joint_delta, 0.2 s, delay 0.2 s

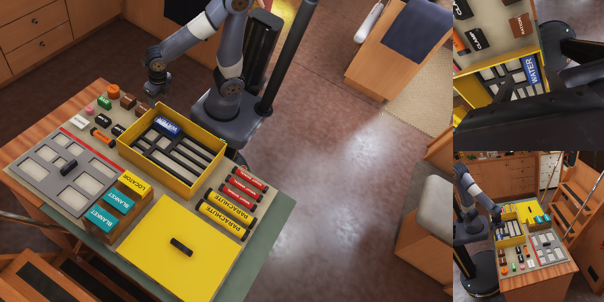R joints 43 13 118 -2 52 49, 259 -193 184, -6 1 -100, -100 -1 6, 62. Torso joints 553. Base. Camera 985 354 1191, -56 -16 -81, -52 83 19

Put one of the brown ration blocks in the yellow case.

R617612448507424380508 B500500500
